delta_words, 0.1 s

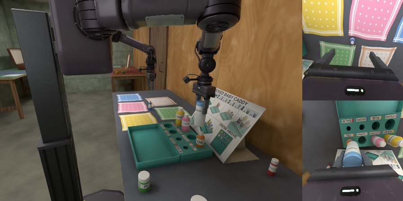R 240 266 669, 0 100 -1, -27 1 96, 49. L -3 292 1220, 0 100 0, -26 0 97, 110. Base. Camera 493, 0 32 95, 100 -1 0

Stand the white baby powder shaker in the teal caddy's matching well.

R left 8 down 9 away 42 tipaway 0 close 5 L right 0
